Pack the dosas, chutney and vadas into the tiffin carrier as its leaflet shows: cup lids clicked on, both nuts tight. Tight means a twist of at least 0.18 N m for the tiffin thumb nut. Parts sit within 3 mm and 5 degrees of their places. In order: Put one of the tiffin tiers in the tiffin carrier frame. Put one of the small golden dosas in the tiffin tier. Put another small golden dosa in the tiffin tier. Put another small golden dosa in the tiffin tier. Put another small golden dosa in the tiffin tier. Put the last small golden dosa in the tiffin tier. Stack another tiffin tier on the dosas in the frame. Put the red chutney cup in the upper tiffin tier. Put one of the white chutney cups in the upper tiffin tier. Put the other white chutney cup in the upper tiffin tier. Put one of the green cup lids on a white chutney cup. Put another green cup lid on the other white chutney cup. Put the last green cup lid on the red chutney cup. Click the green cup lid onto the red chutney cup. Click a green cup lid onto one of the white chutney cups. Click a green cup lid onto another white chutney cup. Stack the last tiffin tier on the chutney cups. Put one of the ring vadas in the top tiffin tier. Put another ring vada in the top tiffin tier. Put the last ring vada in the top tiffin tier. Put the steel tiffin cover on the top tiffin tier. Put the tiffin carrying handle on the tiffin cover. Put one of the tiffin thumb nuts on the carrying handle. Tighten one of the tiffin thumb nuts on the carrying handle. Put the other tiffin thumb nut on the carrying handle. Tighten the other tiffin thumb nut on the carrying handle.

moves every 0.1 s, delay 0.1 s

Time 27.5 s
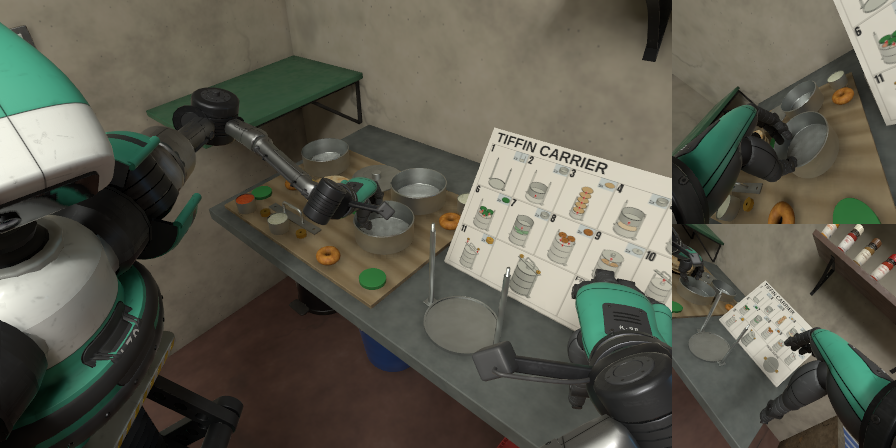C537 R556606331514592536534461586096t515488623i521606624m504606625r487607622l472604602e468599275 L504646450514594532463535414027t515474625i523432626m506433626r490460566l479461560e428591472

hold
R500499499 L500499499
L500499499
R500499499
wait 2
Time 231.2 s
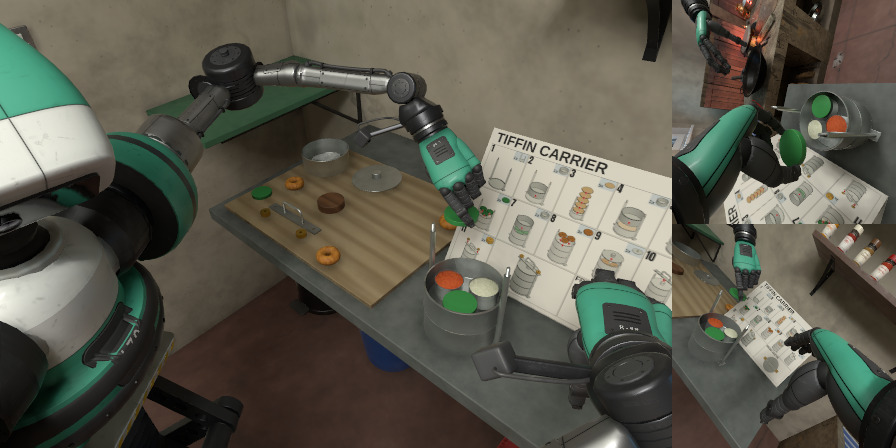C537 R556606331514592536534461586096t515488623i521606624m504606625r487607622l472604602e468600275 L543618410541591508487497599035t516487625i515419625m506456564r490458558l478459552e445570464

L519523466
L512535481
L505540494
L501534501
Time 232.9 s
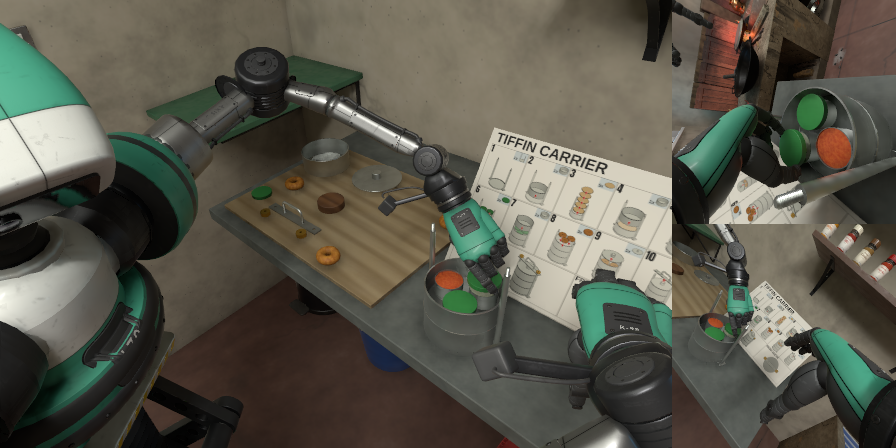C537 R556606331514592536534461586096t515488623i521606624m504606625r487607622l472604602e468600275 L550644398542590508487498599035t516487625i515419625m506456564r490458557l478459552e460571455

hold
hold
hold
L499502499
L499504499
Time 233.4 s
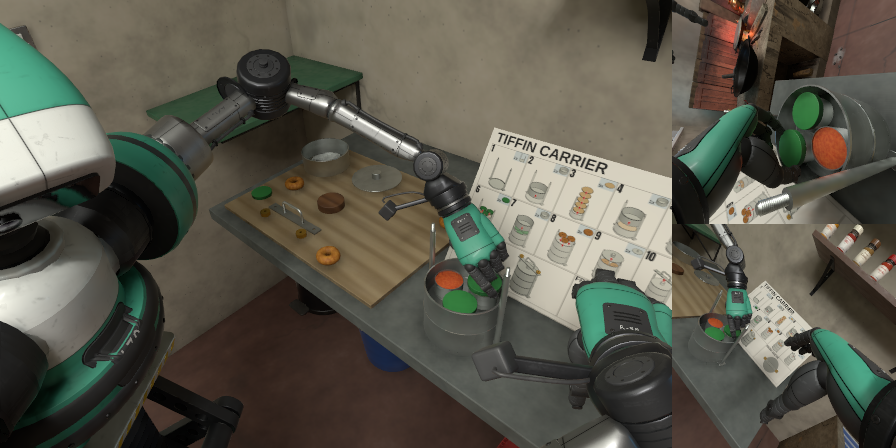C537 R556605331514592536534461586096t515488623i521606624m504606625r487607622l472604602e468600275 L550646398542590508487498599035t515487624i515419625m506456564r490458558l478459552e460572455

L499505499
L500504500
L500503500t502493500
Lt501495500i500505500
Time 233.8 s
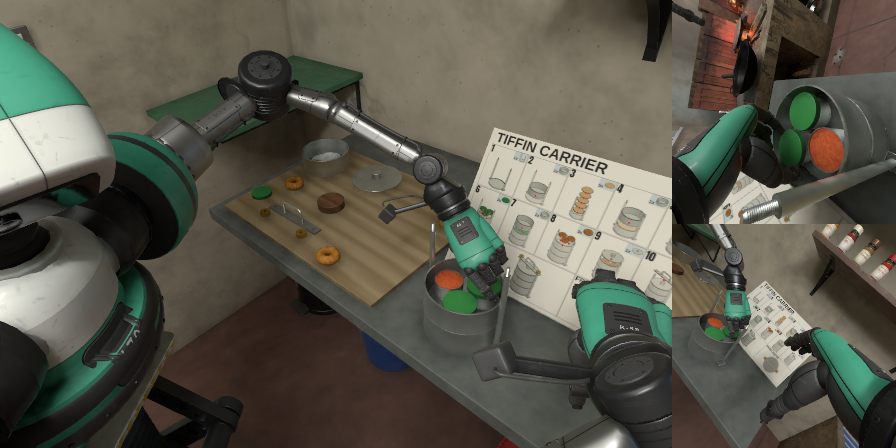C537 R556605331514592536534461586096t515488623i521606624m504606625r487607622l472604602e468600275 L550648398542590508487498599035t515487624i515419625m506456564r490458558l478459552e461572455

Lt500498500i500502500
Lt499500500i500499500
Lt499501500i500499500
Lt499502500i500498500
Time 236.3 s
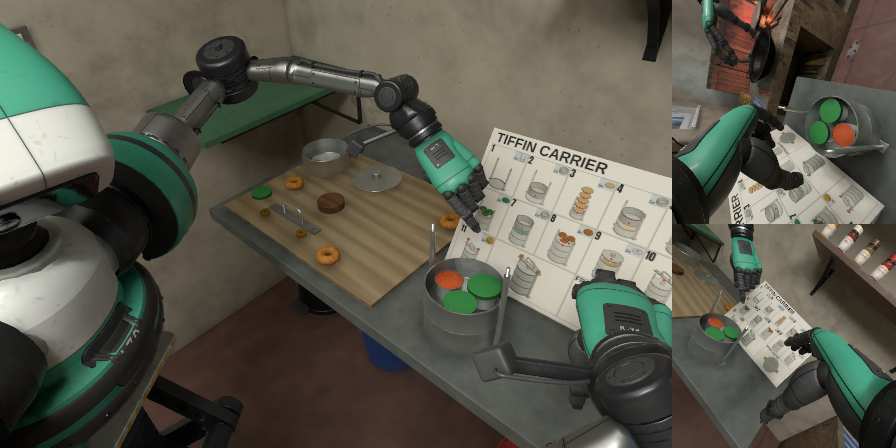C537 R556605331514592536533461586096t515488623i521606624m504606625r487607622l472604602e468600275 L539616411540590515468498595049t515497625i515410625m506456574r490460566l478461560e440569466

L468502531500485501500e475593509
L466503535501483501500e477591496
L463506542501480501500e472573489
L462508543501480501500
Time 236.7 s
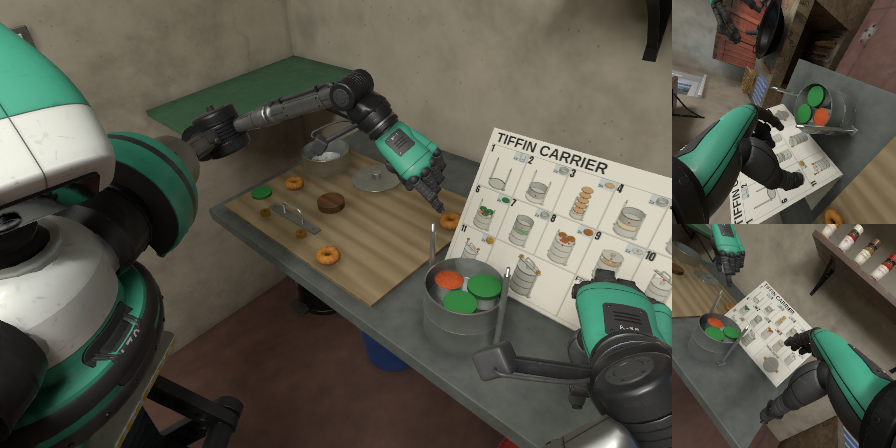C537 R556606331514592536534461586096t515488623i521606624m504606625r487607622l472604602e468600275 L525616425536590523448499586049t515497625i515410625m506456574r490460566l478461560e428603470

L462512542501481501500
L463513541502481501500
L463515541501481502500
L464515541501481502500
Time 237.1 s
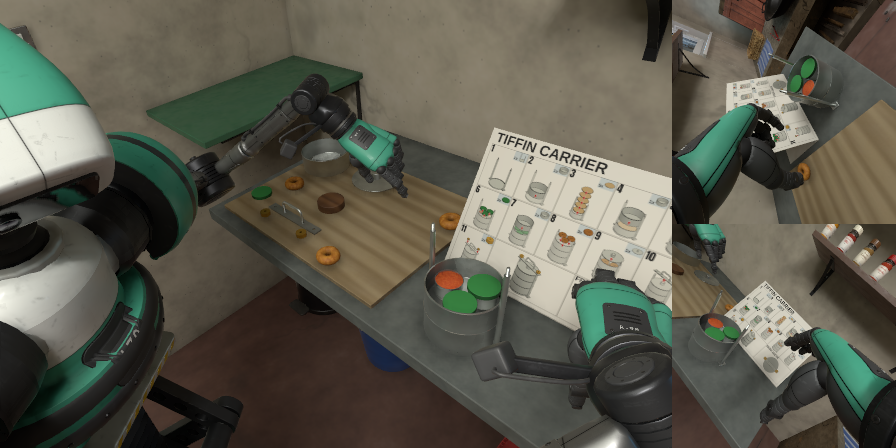C537 R556605331514592536534461586096t515488623i521606624m504606625r487607622l472604602e468600275 L509621442529590531427500569049t515497625i515410625m506456574r490460566l478461560e415625463

L463515541501481501500
L463514541501481501500
L462514541501481501500
L462515540501482501500
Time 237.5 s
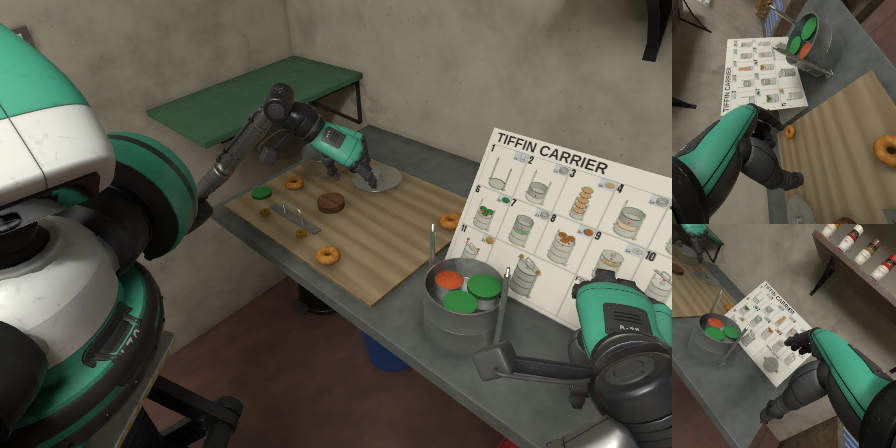C537 R556605331514592536534461586096t515488623i521606624m504606625r487607622l472604602e468600275 L494626459519591537412499547049t515497625i515410625m506456574r490460566l478461560e402635454

L461515540501482501500
L461515540501481501500
L461514540501481501500
L461514540501481501500
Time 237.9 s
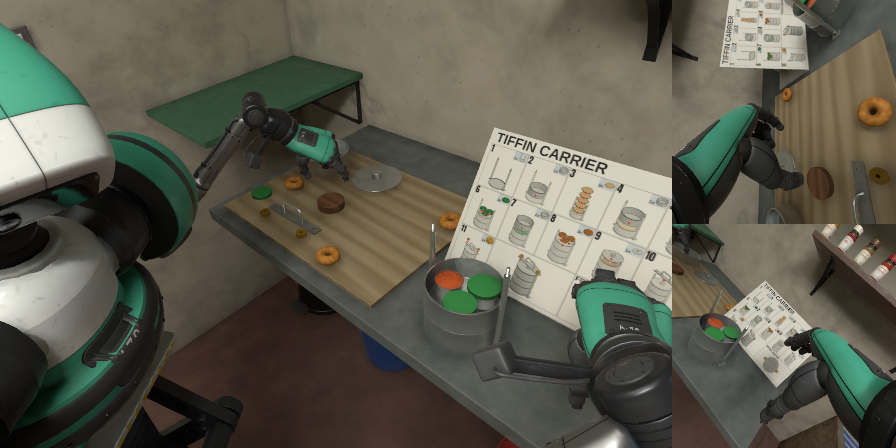C537 R556605331514592536534461586096t515488623i521606624m504606625r487607622l472604602e468600275 L478632474509591541403499523049t515497625i515410625m506456574r490460566l478461560e391641444

L461514540501481501500
L461515539500482501500
L461515539500482501500
L462514539501481501500
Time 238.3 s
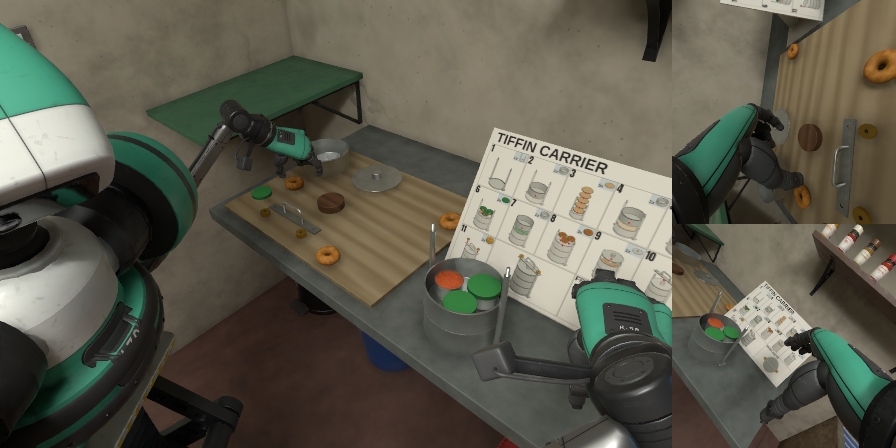C537 R556605331514592536534461586096t515488623i521606624m504606625r487607622l472604602e468600275 L462638490498591542400499498049t515497625i515410625m506456574r490460566l478461560e383643436

L462514539501481501500
L462514539501482500500
L462514539501482500500
L462514539501482500500
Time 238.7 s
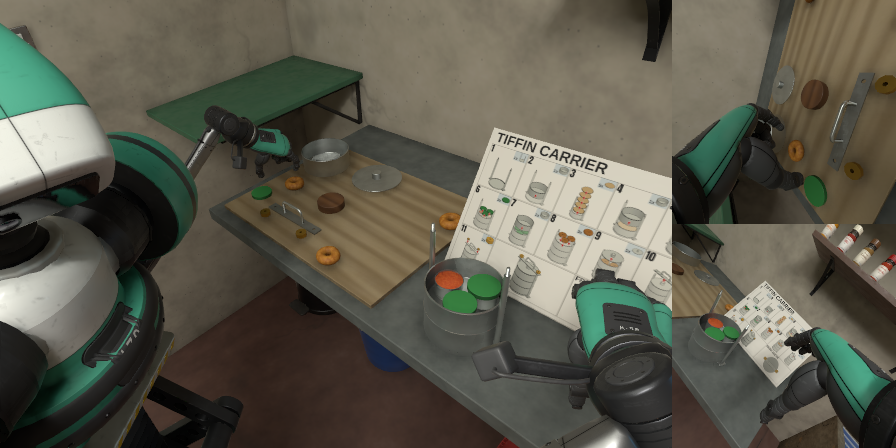C537 R556605331514592536534461586096t515488623i521606624m504606625r487607622l472604602e468600275 L446644506487591539404498472049t515497625i515410625m506456574r490460566l478461560e380644432

L466519535501482501500
L474527528501482501500
L484528518501484501500
L493523508500489500500
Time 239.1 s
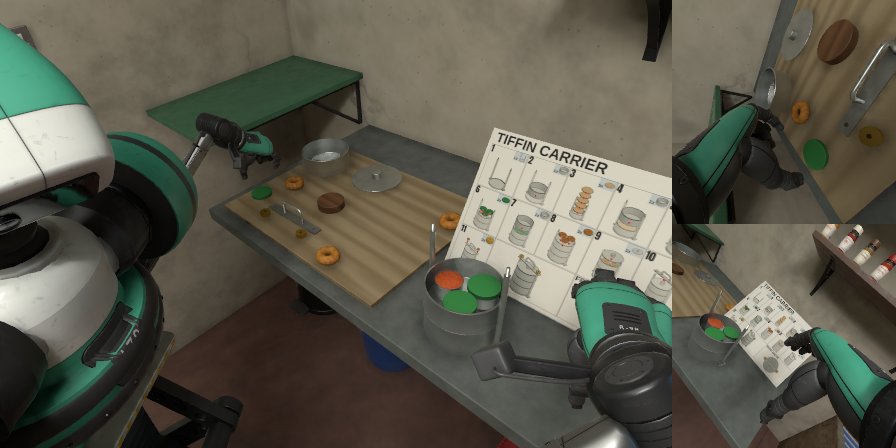C537 R556605331514592536534461586096t515488623i521606624m504606625r487607622l472604602e468600275 L432653520477591535414498448049t515497625i515410625m506456574r490460566l478461560e380645431

L499514502501494500500
L500507500
L500501500
hold
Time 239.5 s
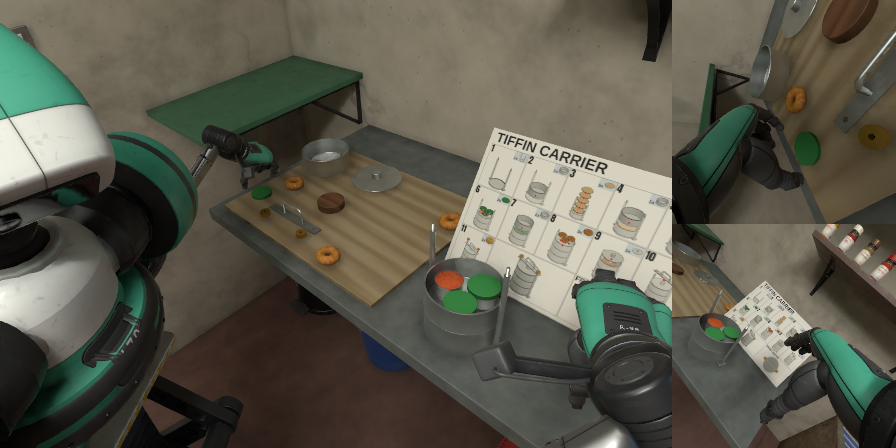C537 R556605331514592536534461586096t515488623i521606624m504606625r487607622l472604602e468600275 L430660522473591532421498439049t515497625i515410625m506456574r490460566l478461560e381647428

hold
hold
L499507501
L497515502
L497519501
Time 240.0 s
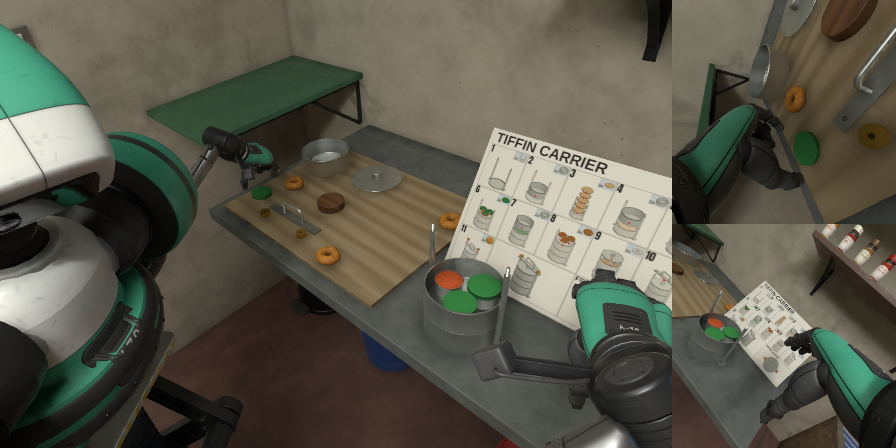C537 R556605331514592536534461586096t515488623i521606624m504606625r487607622l472604602e468600275 L429661522473590533421498439049t515497625i515410625m506456574r490460566l478461560e381647428

L499517501
L500515500
L500512500
L500507499
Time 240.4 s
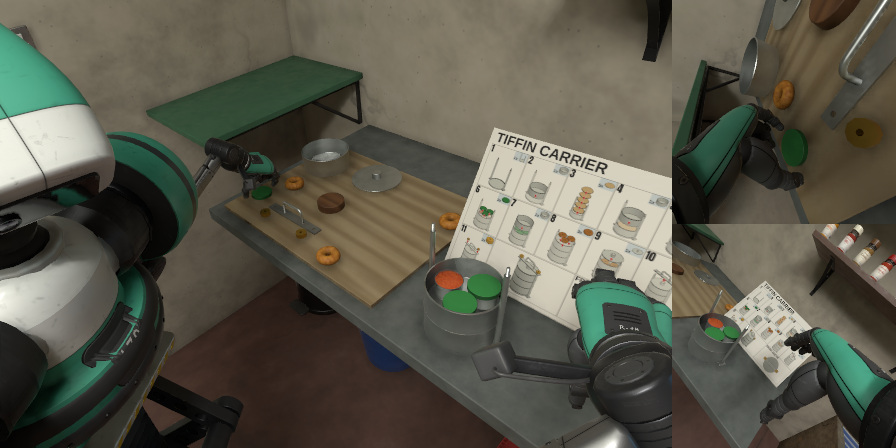C537 R556605331514592536534461586096t515488623i521606624m504606625r487607622l472604602e468600275 L429668523473590533421498439049t515497625i515410625m506456574r490460566l478461560e381648425

L500503500
L500502500499500500500
Lt500498500i500504501
Lt500496500i500506501
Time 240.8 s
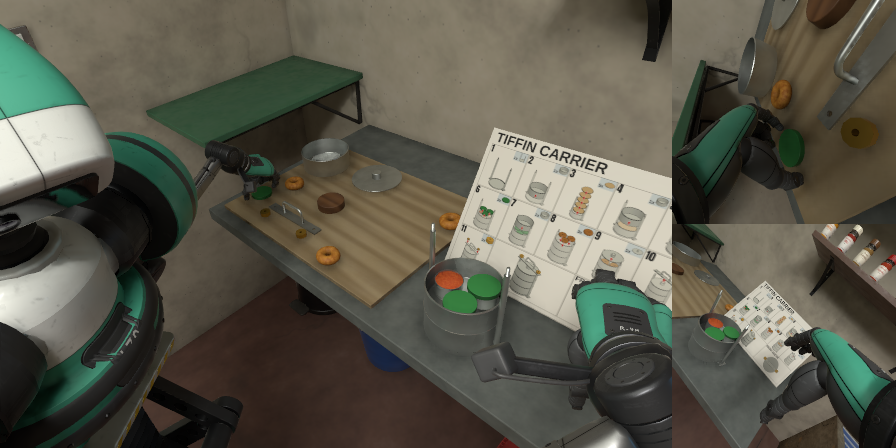C537 R556605331514592536534461586096t515488623i521606624m504606625r487607622l472604602e468600275 L429669523473591533421499439049t515497625i514410625m506456574r490460566l478461560e381648425

L499502500i501505500
Lt500496500i501503500
Lt500497500i501504500
Lt500497500i501505500
Lt500497500
Lt500497500i501506500
Lt500497500i501506501
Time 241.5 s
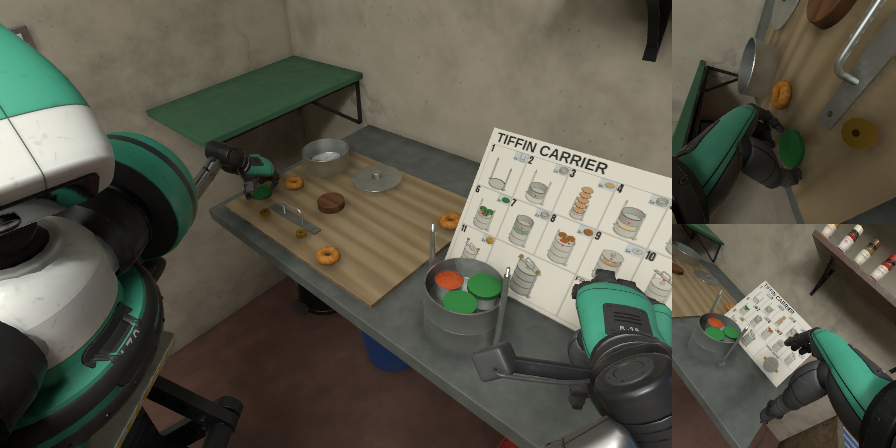C537 R556605331514592536534461586096t515488623i521606624m504606625r487607622l472604602e468600275 L429669523473591533420499439040t514490625i514413625m506456574r490460566l478461560e381648425

Lt501497500
Lt500497500i501506500
Lt500497500i501504500
Lt500497500i501504500
Lt501500500i501502500
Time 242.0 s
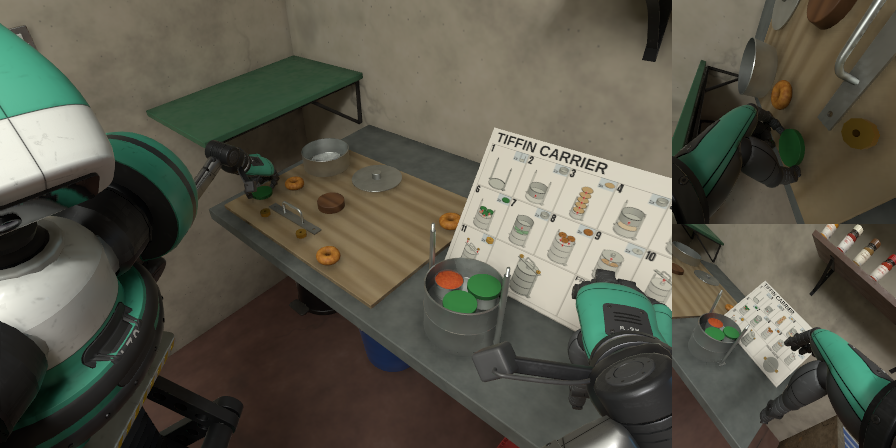C537 R556605331514592536534461586096t515488623i521606624m504606625r487607622l472604602e468600275 L429669523473591533420499439036t515487625i514416625m506456574r490460566l478461560e381648425

Lt501496500i502507500m500500498r500500498l501500499
Lt501495500i502508500m500500497r500500497l501500497
L499501500i501509500m500500497
L499494500t500494499m500500497r500500497l501500497
L499484500i501509500m500500497r500500497
L501467500t500493499m500500497l500500498
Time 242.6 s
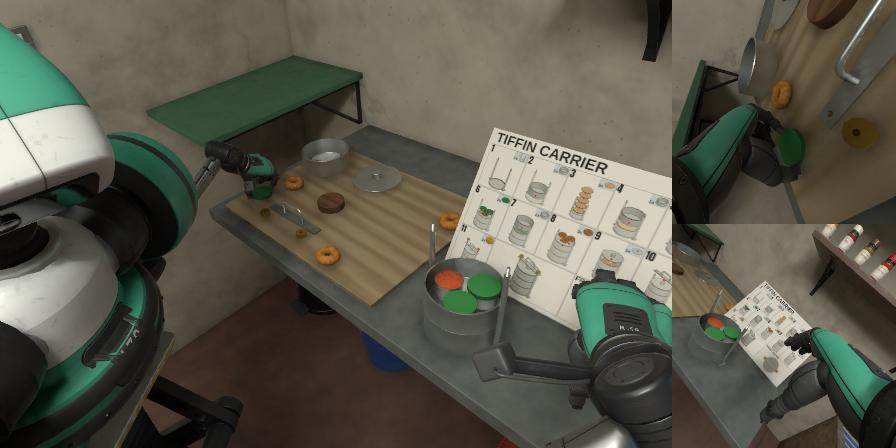C537 R556606331514592536534461586096t515488623i521606624m504606625r487607622l472604602e468600275 L429668522473591532421498439034t515486625i514418625m506456571r490460562l479461556e381648425

L504456497m500500497r500499497l500500498
L515458487
L528466477m500500497l500499498
L538476470
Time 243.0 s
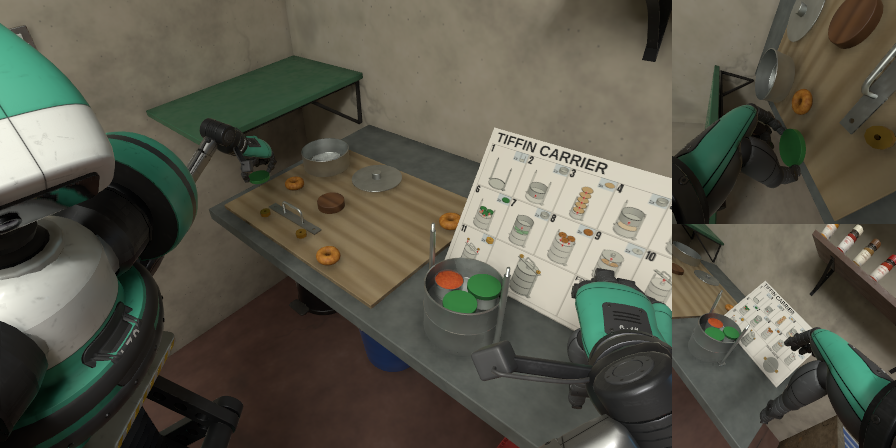C537 R556605331514592536534461586096t515488623i521606624m504606625r487607622l472604602e468600275 L431653521473591533421498439034t515486624i515418626m506456567r490460559l479461554e381645431

L541482468m500499498r500499499
L542486466
L542486466
L542486466
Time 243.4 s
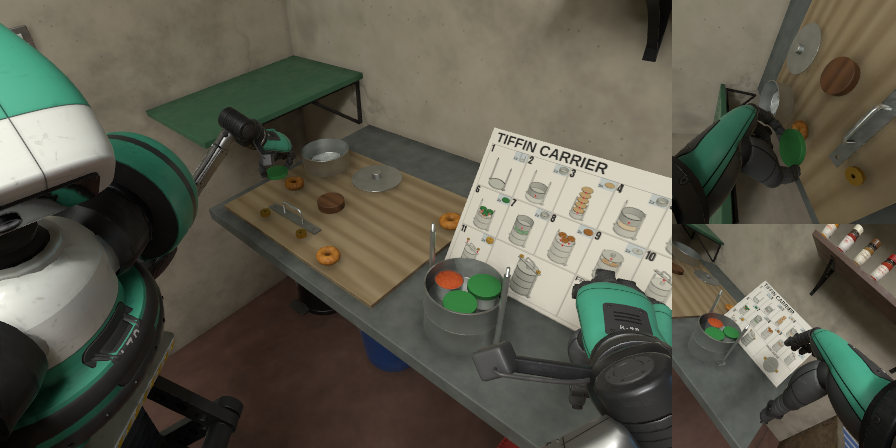C537 R556606331514592536534461586096t515488623i521606624m504606625r487607622l472604602e468600275 L447645508473591533421498439035t515486624i515418626m506455564r490459558l478460553e386646435

L543485466
L543486466
L542486466
L542486466
